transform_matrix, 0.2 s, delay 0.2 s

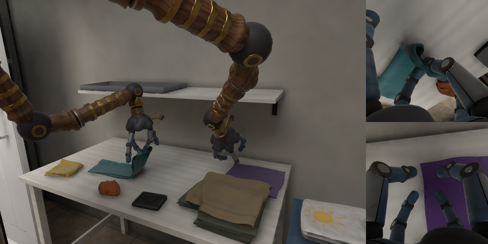R 872 -315 94, 66 -10 -74, -62 -62 -47, 60, tips 0 -40 179, 40 0 179, 0 40 179, -40 0 179. L 664 54 125, 1 -10 -99, 1 -99 10, 4, tips 0 3 177, 115 0 177, 0 -21 177, -115 0 177. Base. Camera -216 -629 545, 85 45 -25, 46 -89 -3
right matrix: 0.419 -0.624 0.660 0.872 -0.776 -0.624 -0.097 -0.315 0.472 -0.471 -0.745 0.094; gripper: 0.060; thumb: 0.000 -0.040 0.179; index: 0.040 0.000 0.179; middle: 0.000 0.040 0.179; ring: -0.040 0.000 0.179
left matrix: 1.000 0.015 0.006 0.664 0.015 -0.995 -0.104 0.054 0.004 0.104 -0.995 0.125; gripper: 0.004; thumb: 0.000 0.003 0.177; index: 0.115 0.000 0.177; middle: 0.000 -0.021 0.177; ring: -0.115 0.000 0.177
base: 0.000 0.000 0.000

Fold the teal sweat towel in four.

right thumb: 0.000 -0.039 0.179; middle: 0.000 0.039 0.179
left matrix: 0.999 0.041 0.004 0.660 0.041 -0.983 -0.179 0.085 -0.004 0.179 -0.984 0.142; gripper: 0.000; thumb: 0.000 -0.009 0.170; index: 0.116 0.000 0.177; middle: 0.000 -0.005 0.168
